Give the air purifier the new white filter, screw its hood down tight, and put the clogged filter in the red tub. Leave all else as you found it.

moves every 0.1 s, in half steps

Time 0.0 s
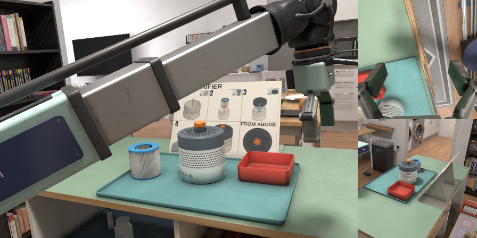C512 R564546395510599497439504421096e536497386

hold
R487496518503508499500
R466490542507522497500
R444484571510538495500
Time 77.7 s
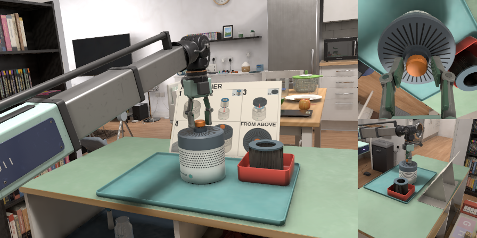C512 R512558491500600500586500552046e498507470

R500500500500358500500
R500500500500358500500
R500500500500358500500
R500500500500358500500
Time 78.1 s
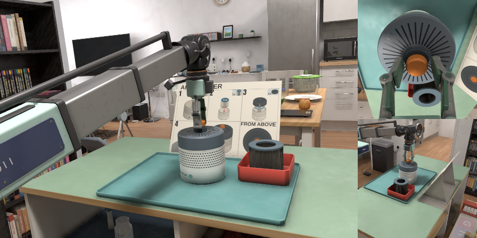C512 R512558491500600501519499598046e498507470

R502500501498358499500
R500500500498356499500
R500500500500356500500
R500500500500358500500
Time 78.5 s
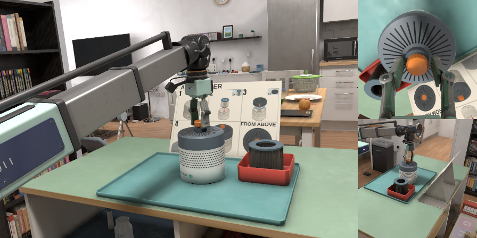C512 R512558491500600500440500580046e498507471

R500500500500358500500
R500500500500358500500
R500500500500358500500
R500498500500358500500
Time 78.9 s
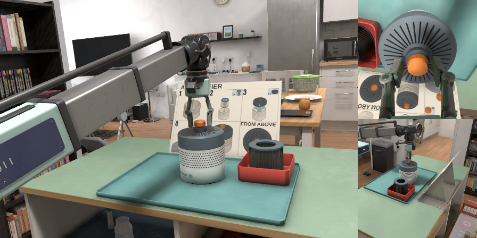C512 R512558491500600500400500509046e499507471

R500498500500358500500
R500500500500358500500
R500500500500358500500
R500500500500374500500
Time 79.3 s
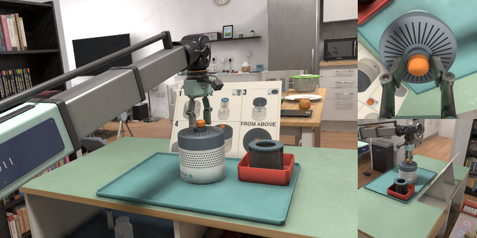C512 R512558491500600500426500432046e499507471

R500500500500416500500
hold
hold
R500500500500498500460
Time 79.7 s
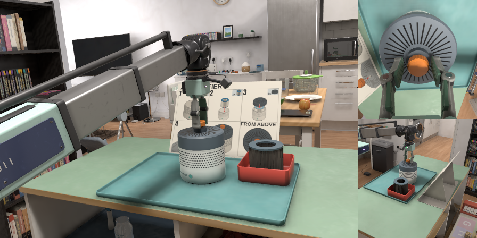C512 R512558491500600500455500410046e499507471

R500500500500500500460
R500500500500500500460
R500500500500500500460
R502500501501500498490
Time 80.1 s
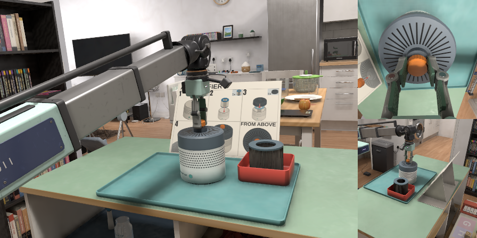C512 R512558491499600500456499410032e499507471

R502500501501500498490
R502500501500518500490
R502500501500560500500
R502500501500602500500
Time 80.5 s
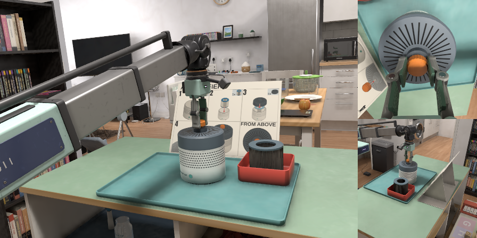C512 R512558491500600500440499420032e499507471

R501500503501630498500
R501500503500640500500
R501500503500644500500
R502500501500644500500
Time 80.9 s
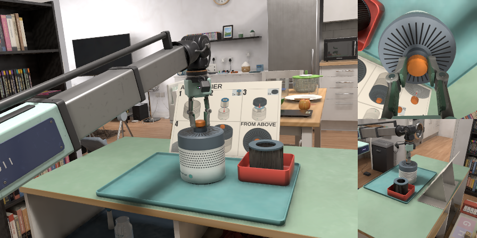C512 R512558491499600500401499488032e499507470

R503500502500644500500
R503500502500644500500
R503500502500644500500
R503500502500644500500
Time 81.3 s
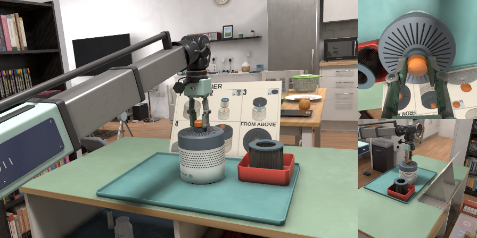C512 R512558491500600500424499565032e498507470

R503500502500644500500
R503500502500644500500
R503500502500644500500
R503500502500644500500
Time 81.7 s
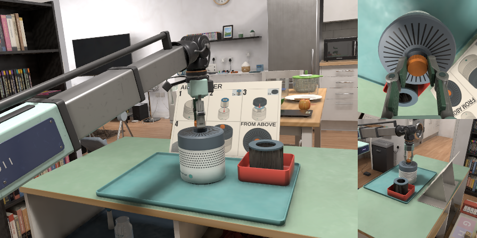C512 R512558491500600500498500600032e498507470

R503500502500644500500
R503500502500644500500
R503500502500646500500
R504500500500646500500
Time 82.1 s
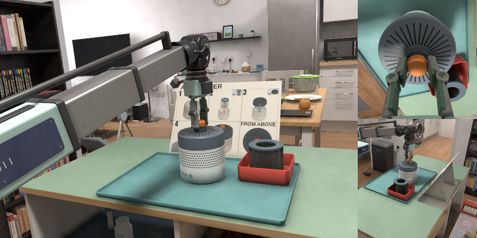C512 R512558491500600500573500569032e498507470

R503500499500644500500
R503500499500644500500
R503500499500644500500
R503500499500628500500
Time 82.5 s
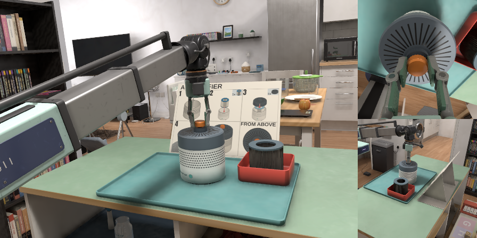C512 R512558491500600500600500492032e498507470

R503500499500584500500
R502500501500542500500
hold
hold
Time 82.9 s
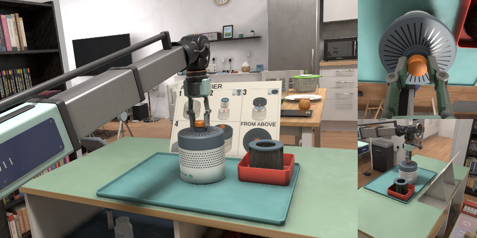C512 R512558491500600500594500466032e498507471

hold
R503500499500500500514
hold
hold
hold
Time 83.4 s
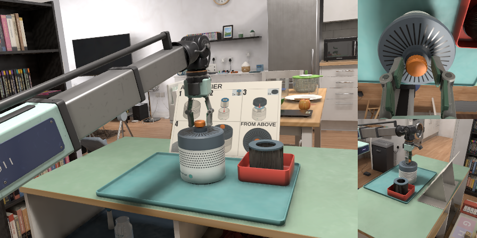C512 R512558491500600500594500466046e498507471

R500500500500498500500
R500500500500464500500
R500500500500418500500
R500500500500382500500
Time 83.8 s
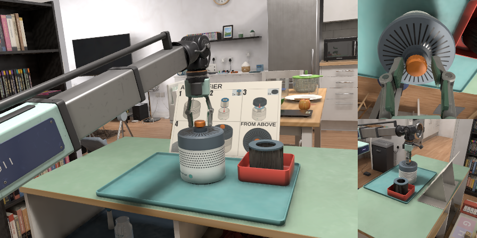C512 R512558491500600500600500493046e498507471

R500500500500364500500
R500500500500360500500
R500500500500358500500
R500500500500358500500
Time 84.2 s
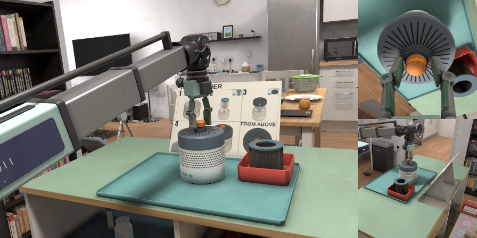C512 R512558491500600500573500568046e498507470

R500500500500358500500
R500500500500358500500
R500500500500358500500
R500500500500356500500
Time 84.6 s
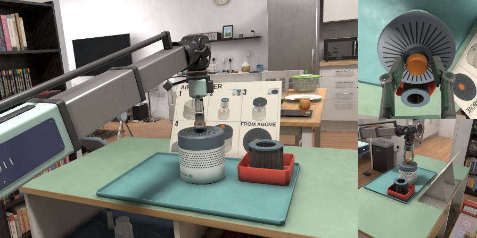C512 R512558491500600501499499600046e499507470

R500500500498356499500
R500500500498358499500
R499500502500358500500
R500500500500358500500
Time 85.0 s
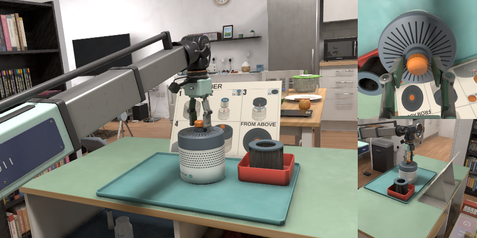C512 R512558491500600500425500566046e499507471

R500500500500358500500
R500500500500358500500
R500500500500358500500
R500500500500358500500
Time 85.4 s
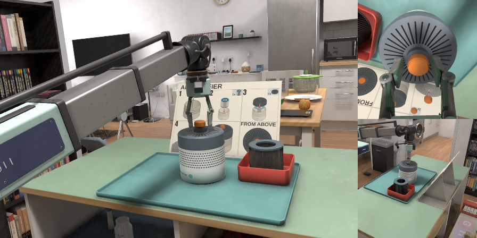C512 R512558491500600500401500488046e499507471

R500500500500358500500
R500500500500358500500
R500500500500360500500
R500500500500394500500
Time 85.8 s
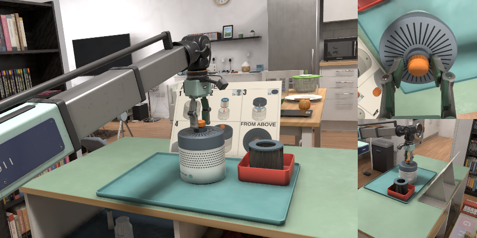C512 R512558491500600500441500419046e499507471

R500500500500440500500
hold
R500500500500494500460
R500500500500498500460
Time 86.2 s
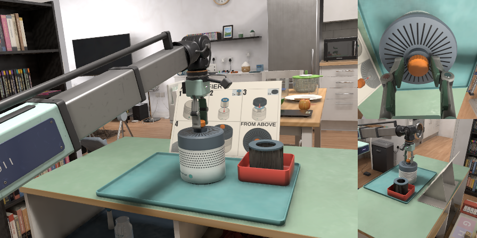C512 R512558491500600500455500410037e499507471

R500500500500500500460
R501500503501500498490
R501500503501504498490
R501500503500538500490
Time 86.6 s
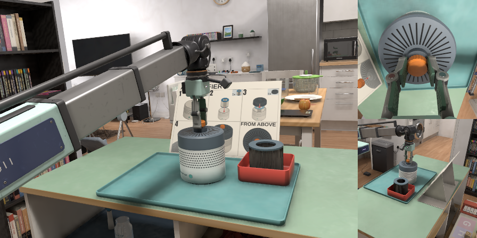C512 R512558491500600500454500411032e499507471

R501500503500584500500
R501500503500620500500
R501500503500636500500
R501500503500642500500
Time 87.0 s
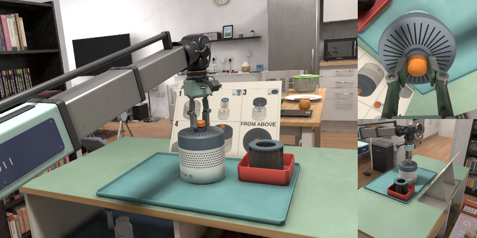C512 R512558490500600500409500458032e499507470

R501500503500644500500
R501500503500644500500
R502500504500644500500
R502500504500644500500
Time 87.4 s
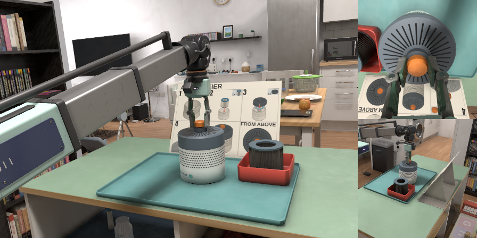C512 R512558490500600500408500539032e498507470

R502500504500644500500
R503500502500644500500
R503500502500644500500
R503500502500646500500
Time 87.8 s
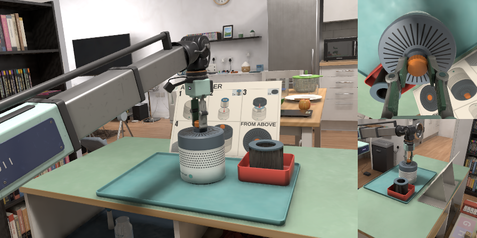C512 R512558491500600500467500594032e498507470

R503502502500646500500
R503502502500646500500
R503502502500644500500
R504502500500644500500
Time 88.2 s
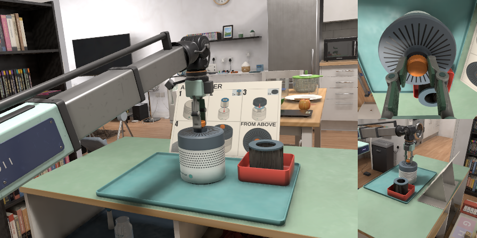C512 R512558491500600500548500588032e498507470

R504502500500644500500
R504502500500644500500
R503502499500644500500
R503502499500644500500
